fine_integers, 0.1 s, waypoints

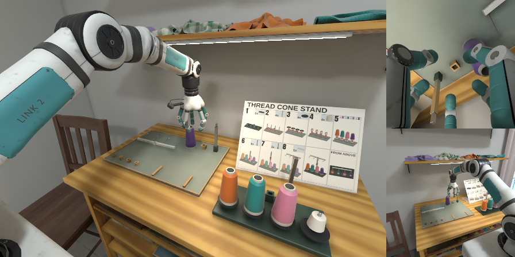R 770 0 157, 5 0 -100, 100 -4 5, 68, tips 0 -41 147, 39 -13 147, 25 34 147, -25 34 147, -40 -13 147. Base. Camera 106 -348 490, 80 42 -42, 45 -89 -3
76963,36,15705,22422,21478,609,6770,0,-4134,14679,3929,-1297,14674,2472,3428,14716,-2462,3395,14674,-3997,-1320,14703,0,0,0

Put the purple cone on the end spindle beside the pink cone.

81642,4684,15206,22053,21709,780,6775,0,-4144,14678,3919,-1240,14666,2501,3429,14709,-2455,3418,14674,-4005,-1333,14697,-18,11,1
